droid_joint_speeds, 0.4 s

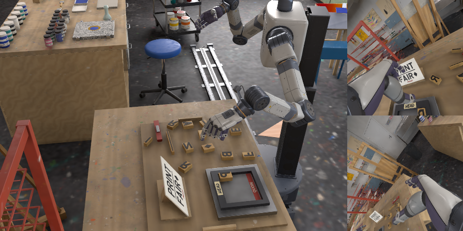R joints 31 34 -9 143 -120 78 -66, 435 -72 360, 10 98 -14, 93 -15 -35, 96, tips 15 -12 123, 21 106 124, 4 106 125, -13 107 122, -28 104 102. L joints -28 52 72 96 63 -73 -6, 333 735 221, 27 9 -96, -84 -47 -28, 48, tips 15 -4 124, 15 -90 125, 6 -43 74, -10 -41 65, -21 -39 58. Torso joints 718. Base. Camera 292 1808 1092, 14 -80 -58, -99 -16 -2

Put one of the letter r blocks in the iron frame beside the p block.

[0.00, 0.00, 0.01, 0.01, 0.00, 0.00, 0.00, 0.00, 0.000, 0.000, 0.000, 0.000, 0.000, 0.000, 0.000, 0.000, 0.000, 0.000, 0.000, 0.000, 0.000, 0.000, 0.000, 0.17, 0.65, -1.28, 0.08, -1.22, -0.31, 1.59, 0.50, 0.000, 0.000, 0.000, 0.000, 0.000, 0.000, 0.000, 0.000, 0.000, 0.000, 0.000, 0.000, 0.000, 0.000, 0.000, 0.000, 0.000, 0.000, 0.000]
